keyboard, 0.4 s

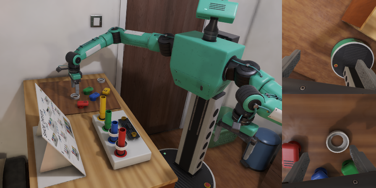R -346 747 1309, 1 100 1, -51 0 86, 80. L 393 553 646, 1 100 0, -70 0 71, 110. Base. Camera 833, 5 49 87, 99 -11 0

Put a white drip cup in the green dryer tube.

R> a6 f7 w17
